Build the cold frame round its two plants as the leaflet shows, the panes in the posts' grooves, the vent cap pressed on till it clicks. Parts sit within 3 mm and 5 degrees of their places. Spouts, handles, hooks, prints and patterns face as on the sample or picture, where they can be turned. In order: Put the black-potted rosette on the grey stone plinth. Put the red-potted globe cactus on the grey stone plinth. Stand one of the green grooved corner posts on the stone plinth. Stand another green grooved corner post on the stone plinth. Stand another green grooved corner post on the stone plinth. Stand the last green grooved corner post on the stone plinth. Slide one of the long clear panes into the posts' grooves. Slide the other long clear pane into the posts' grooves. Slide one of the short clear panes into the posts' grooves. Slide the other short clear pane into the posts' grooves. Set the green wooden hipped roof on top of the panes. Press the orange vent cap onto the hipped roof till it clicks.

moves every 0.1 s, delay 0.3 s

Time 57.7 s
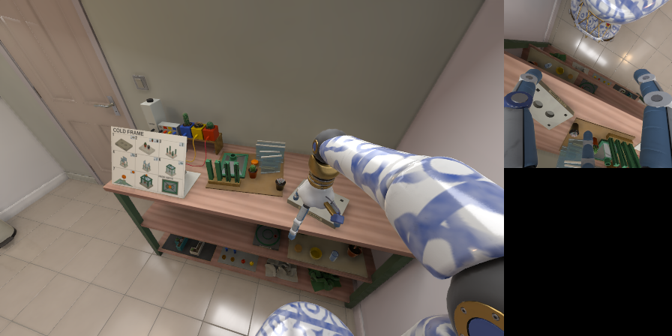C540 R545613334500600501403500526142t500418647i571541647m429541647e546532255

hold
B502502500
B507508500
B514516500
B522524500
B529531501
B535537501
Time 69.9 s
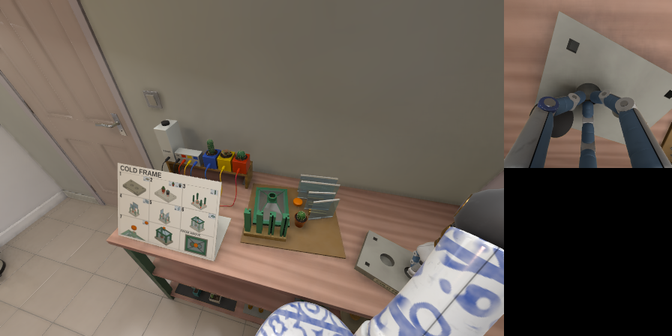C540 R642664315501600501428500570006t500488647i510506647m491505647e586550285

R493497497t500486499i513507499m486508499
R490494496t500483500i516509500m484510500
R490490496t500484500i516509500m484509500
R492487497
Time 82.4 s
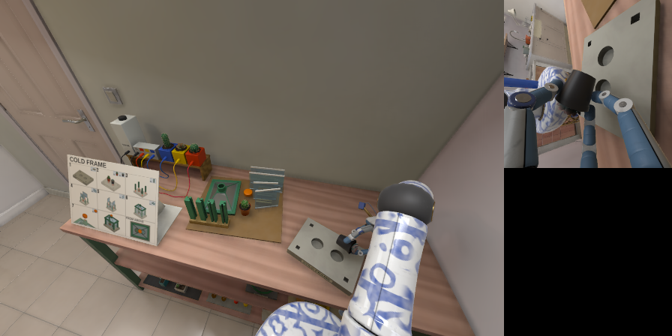C540 R591654334419554475555584502039t500450649i511508649m485512649e584577314

R497500497484510494500e497497500
R497501497485511494500e501494496
R497501497485511495500
R498501496484511495500
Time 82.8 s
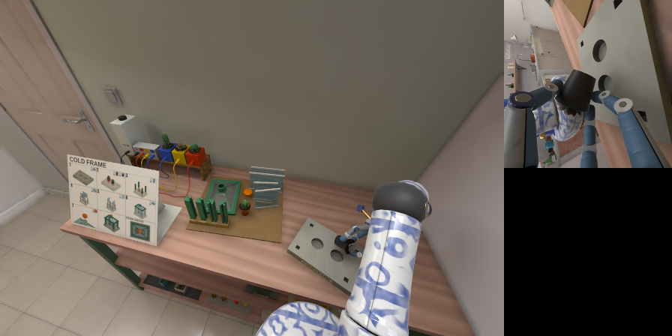C540 R590655333419553475559578478039t500450649i511508649m485512649e582577315

R497500497484510495500
R497500497485510495500
R497501497485511495500
R497501497484511495500
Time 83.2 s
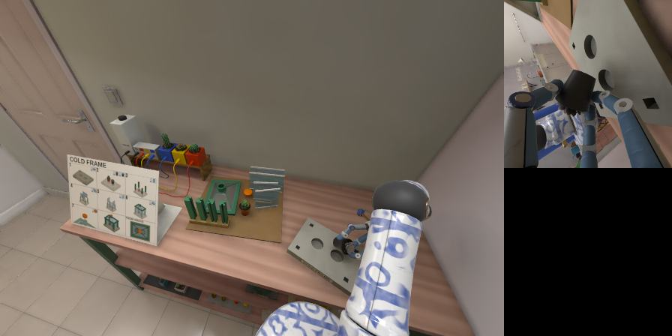C540 R589655331419554475558565452039t500450649i511508649m485512649e581575315

R497501497484511495500e496499501
R497501497485511495500e501495497
R498500497485511495500
R498500497484510495500
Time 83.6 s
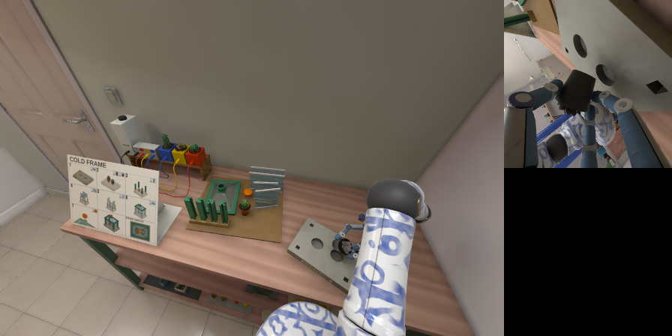C540 R587656330419554476553548430039t500450649i511508649m485512649e579575316

R497501497484510495500
R497501497485511495500
R497501497485511495500
R497501497485511495500
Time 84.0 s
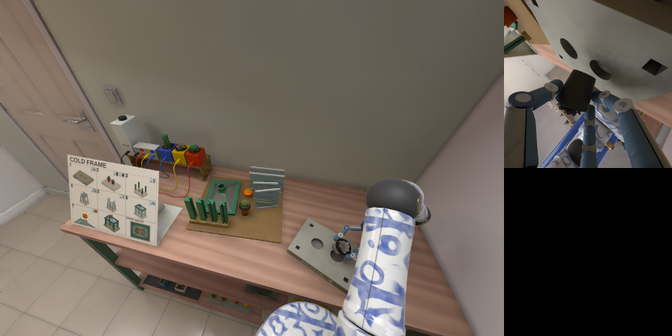C540 R586656329419554476542524412039t500450649i511508649m485512649e577575317

R496501496486510495500
R496501496488508496500e498497499
R497501497493504498500e501497497
hold
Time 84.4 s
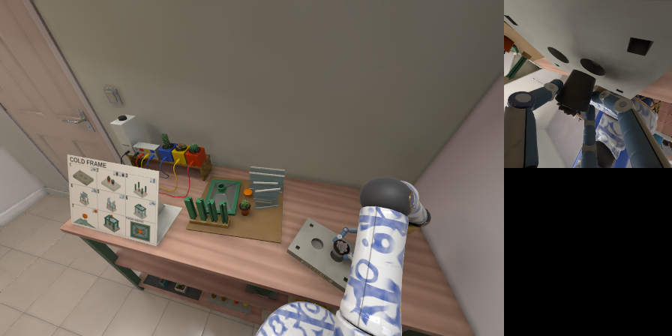C540 R585657328420555478528502404039t500450649i511508649m485512649e574575318

hold
R500499500
hold
R500502500500500501500
R501504500
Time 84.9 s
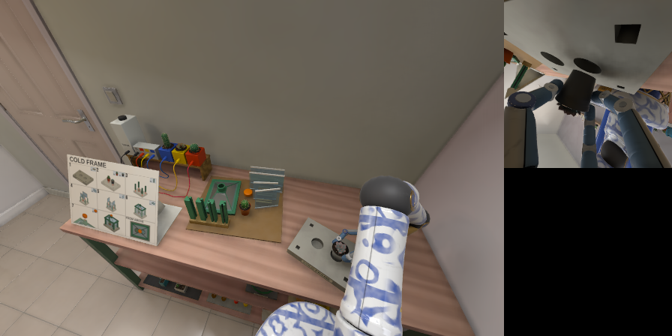C540 R584657327420555477524495403039t500450649i511508649m485512649e575574317

R501505501499500501500
R500505501499500501500
R500505500
R500505500500500501500
R500505500
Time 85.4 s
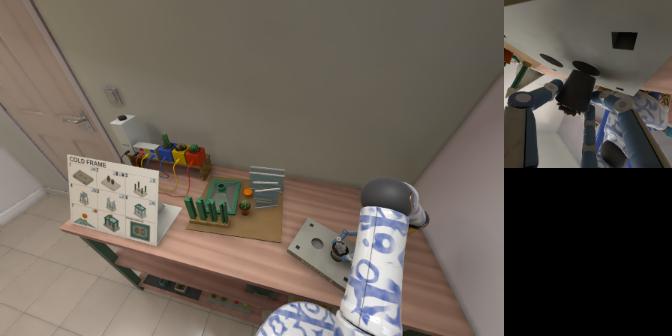C540 R584659327419554477524495403039t500450649i511508649m485512649e576576318

R500505500
R500505500
R500505500
R500505500
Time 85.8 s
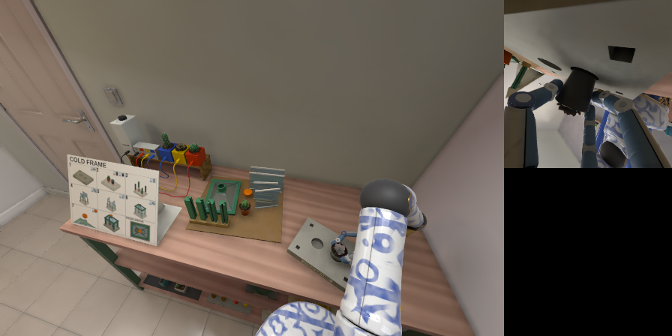C540 R584661327418553476525494403039t500450649i511508649m485512649e577578319

R500504500
R500503500
hold
R500500499
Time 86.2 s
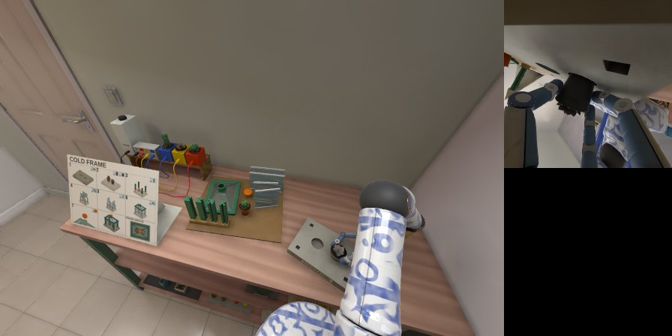C540 R584663327418553476524495403039t500450649i511508649m485512649e577579319

hold
Rt500491500i504500500m497501500
Ri504499500
Rt500491500i505498500
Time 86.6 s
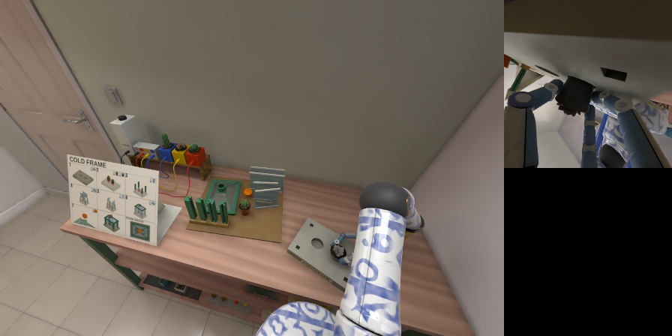C540 R584664327418553477524495403039t500450649i511508649m485512649e577579319

Rt500491499i505498500m497502500
Rt500491499m497502501
Rt500491498m498502500
Rt500494499i504499500
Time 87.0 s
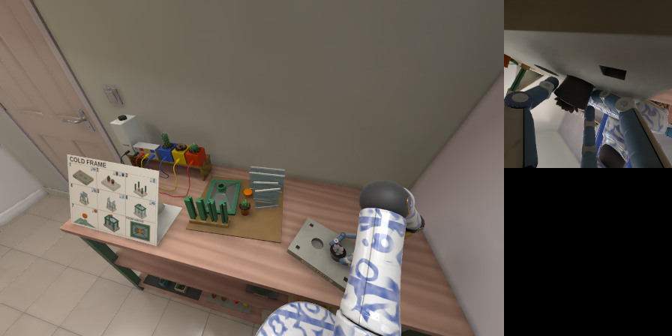C540 R584664327418553476524495403047t500440649i513507648m483513649e577579319

Rt500496500i503500500
Rt500498500
Ri502501499
hold
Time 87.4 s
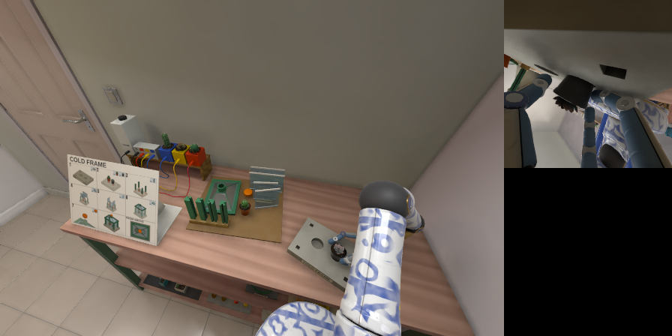C540 R584663327418553476524494403055t500431647i513506648m481515649e577579319

Ri501501500
hold
Ri500500501
Ri499499501
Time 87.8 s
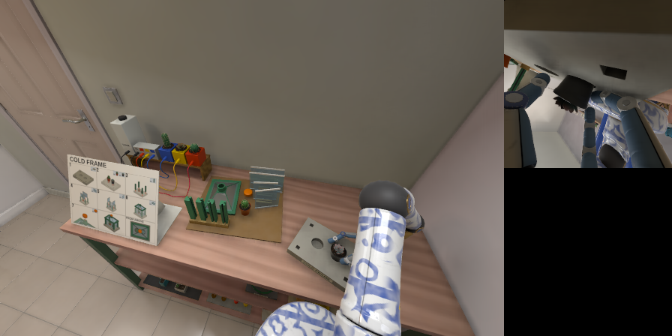C540 R584664327418553476524495403056t500429647i512507646m481515649e577579319

hold
R501498497
R501496495
R502490495
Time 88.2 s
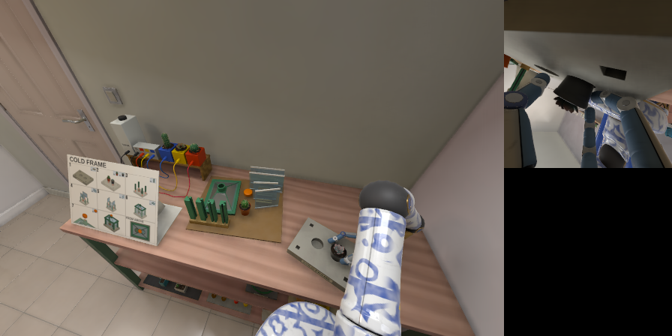C540 R584664327418553476524495403056t500429647i511507646m481515649e577579319

R502484498i501500500
R502480500501500496500t500502500m499499499
R502479500503500491500t500503500m496500500
R502479500504500487500t500504500m496499500
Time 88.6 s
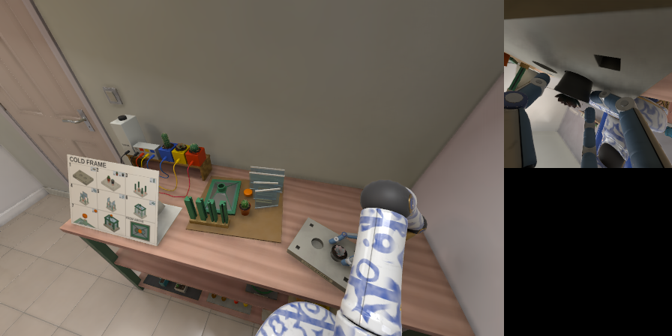C540 R585661326418553477524495403056t500429647i511506647m481515649e577577318

R502479501504500485500m496500500
R501482501504499486500t500502500
R500486500503499489500m498500499
R500492500502500494500m499500499
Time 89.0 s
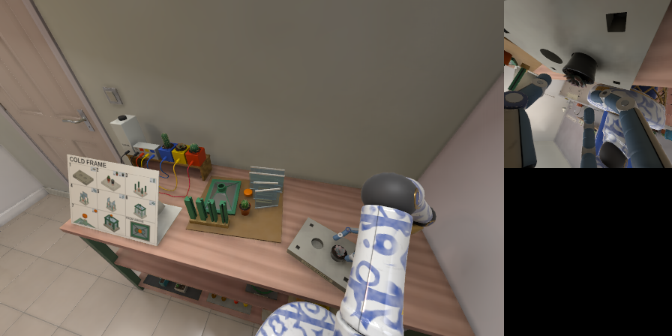C540 R586654326425562479523495403055t500432647i512506647m478514649e572568314

Rm500500499
Rm501499499
Rm501499499
hold
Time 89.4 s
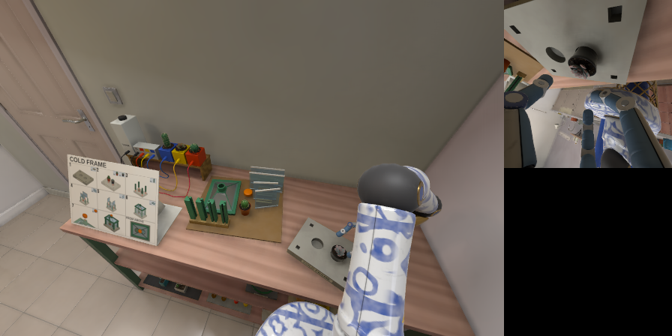C540 R586648326436575482523496403056t500434647i512506647m476514648e564558309

B500505500
B500513500
B500524500
B500533500
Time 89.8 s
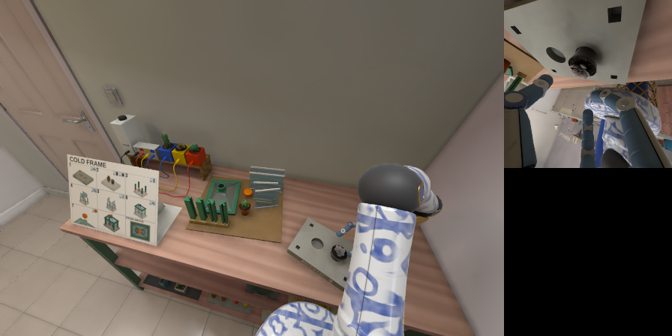C540 R586648326436574482523496403055t500434647i512506647m477513647e564559309

B500540500
B500546500
B500551500
B500554500
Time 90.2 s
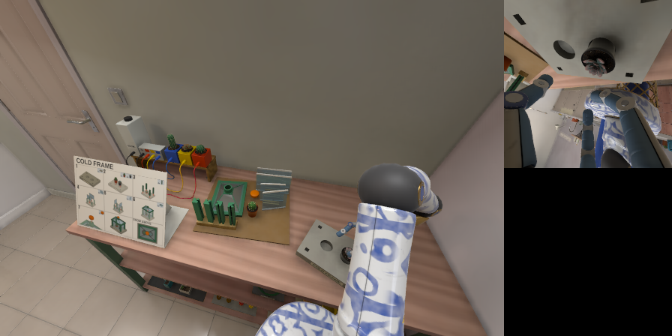C540 R586648326436574482523496403055t500434647i512507647m477513647e564559309

B500555500
B500554500
B500551500
B500546500
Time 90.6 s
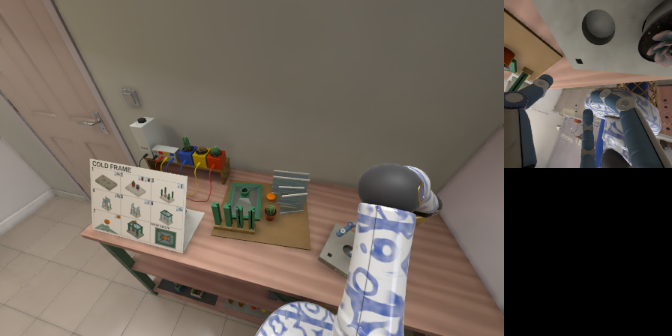C540 R586648326436574482523496403055t500434647i512506647m477513647e564559309

B500540499
B500533499
B500525500
B500515501
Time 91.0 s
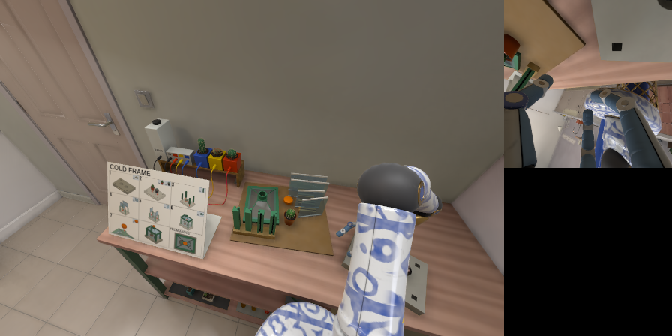C540 R586648326436574482523496403055t500434647i512506647m477513647e564559309

hold
hold
hold
hold
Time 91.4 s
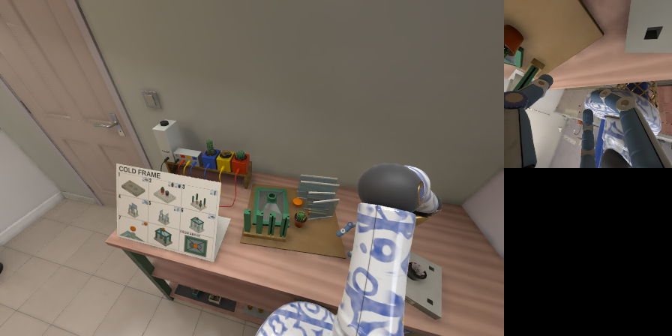C540 R586648326436574482523496403055t500434647i512506647m477513647e565559309

R493496508503497499500t500511500i505504500m494504500
R488492516507493497500t500524500i524514500m487508500
R484490520510490496500
R485490519512487495500t500514499
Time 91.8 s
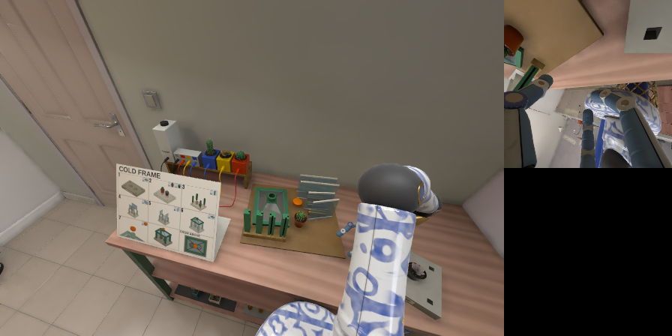C540 R585648327436575482524498403054t500436647i513507647m476514647e563558309

R485491519513486495500i509505499
R485491519513486495500
R485491519512485495500
R486490519511485494500
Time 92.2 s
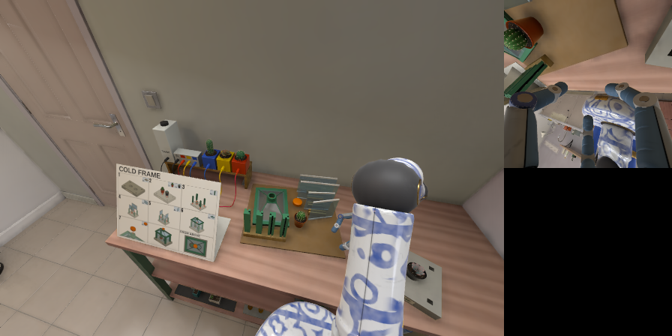C540 R580644334443581484538509408066t500457647i534520647m465521647e558554306

R485490519511485494500
R485491518511484494500
R485491518510484494500
R486491519509484494500
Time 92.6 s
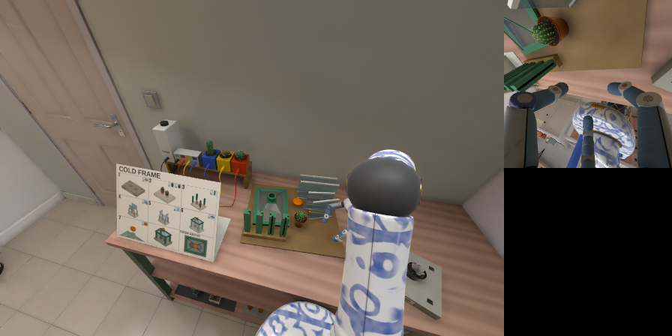C540 R574640343455588487560520423067t500458646i536521647m464521647e551548300

R485491519509484494500
R485491519509484494500
R485491519508483493500
R485493519508483493500
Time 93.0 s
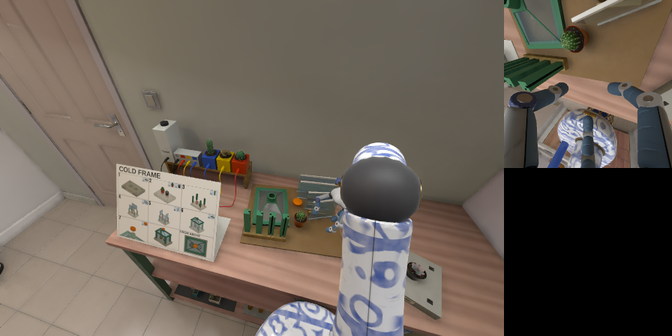C540 R568637351466593490578523442067t500458646i536521647m464521647e546546297

R484496519507483493500
R485498519506483493500
R485502518505484493500
R487506517505485494500
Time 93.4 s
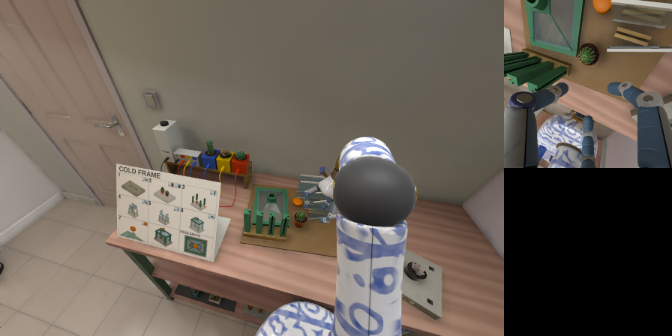C540 R562634358476597494590520463067t500458646i536521647m464521647e543545295

R488511514505485494500
R491515511504485493500
R492519508504484493500
R494522505503485493500
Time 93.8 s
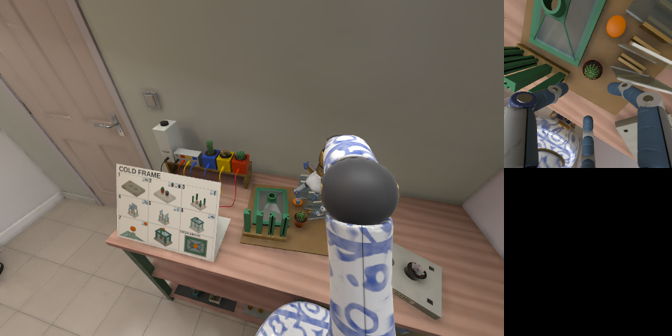C540 R557635366486599496598513486067t500458646i536521647m464521647e539546296

R497520502502489495500
R499515501
R500508500501498499500
hold
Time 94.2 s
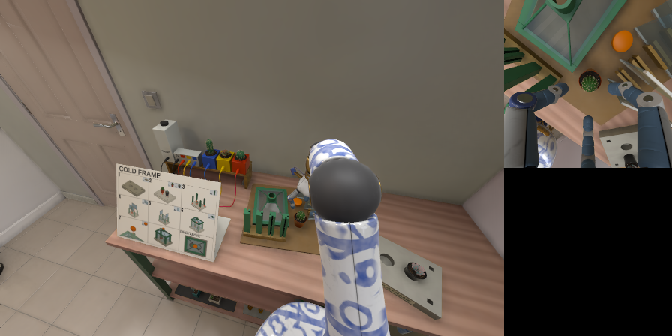C540 R554644369497600499600503508067t500458646i536521647m464521647e536548298

hold
hold
R501513500501501500500
R501526500501502499500
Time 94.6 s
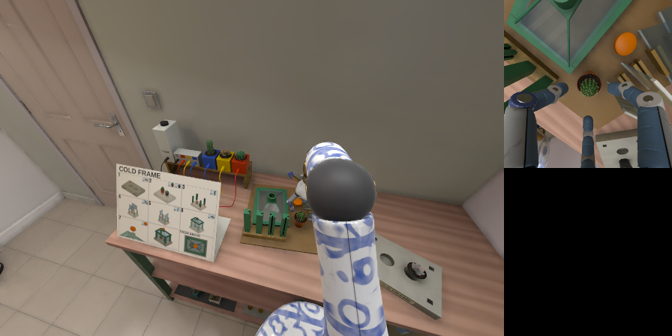C540 R554647369498600500599502511067t500458646i536521647m464521647e535549299

R501533500e493511513
R500532500
R500525500
R500518500
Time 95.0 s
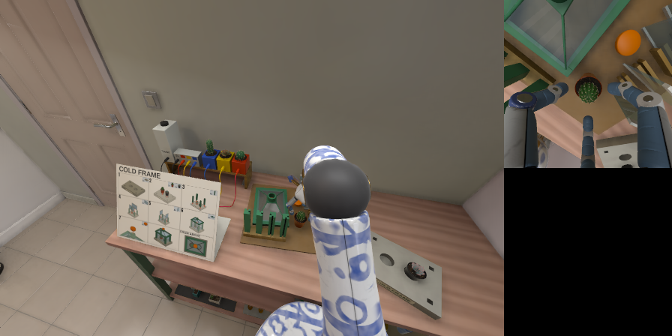C540 R554656369499600501600501509067t500458646i536521647m464521647e534552303

R500509499
hold
hold
hold
